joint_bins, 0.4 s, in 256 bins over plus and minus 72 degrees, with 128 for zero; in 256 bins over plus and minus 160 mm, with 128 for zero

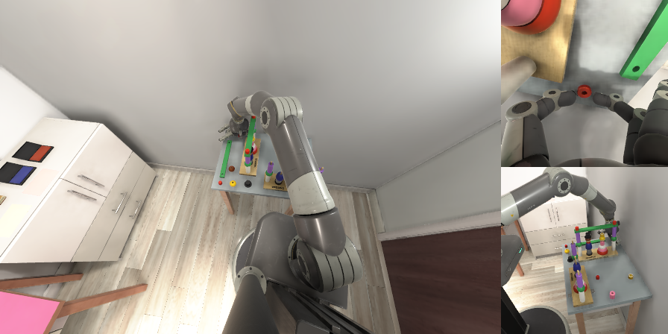R joints -32 68 13 64 -35 45 -73, 651 459 17, 19 8 -98, -40 92 0, 27, tips 0 -26 158, 30 125 157, 0 24 160, -30 125 156. Torso joints 769. Camera 2 177 870, 46 15 -88, 31 -95 0

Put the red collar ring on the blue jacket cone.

128 129 128 128 128 127 129 22 128 130 128 128 128 128 128 124 128 128 128 128 128
